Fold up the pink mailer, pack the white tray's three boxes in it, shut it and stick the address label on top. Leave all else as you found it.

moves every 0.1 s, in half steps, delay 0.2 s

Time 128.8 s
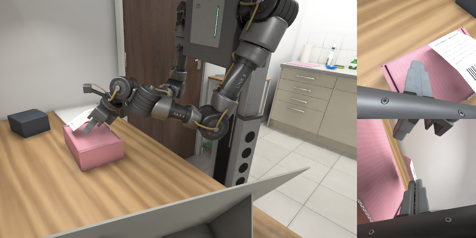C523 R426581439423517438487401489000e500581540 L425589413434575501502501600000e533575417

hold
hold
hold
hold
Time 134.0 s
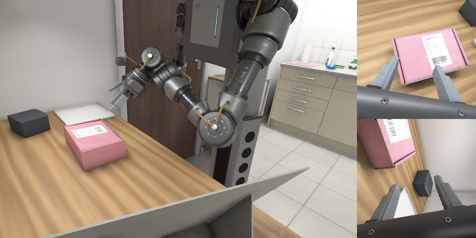C523 R430578478428537442471407477060e499573578 L447569422436575484476500597060e533567387

L502500501
L502500501
hold
hold
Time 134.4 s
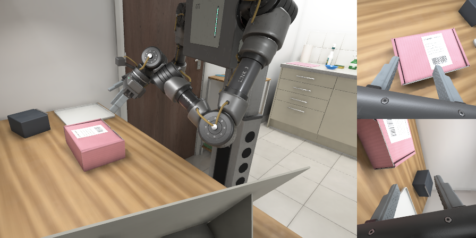C523 R430578478428537442471407477060e499573578 L447569422436575484476500597060e533567387

hold
hold
hold
hold
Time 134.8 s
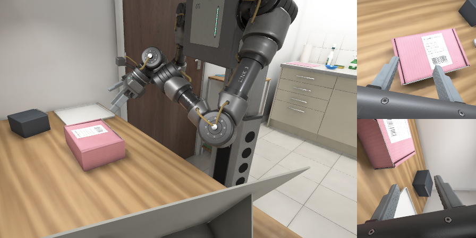C523 R430578478428537442471407477060e500573578 L447569422436575484476500597060e533567387

done
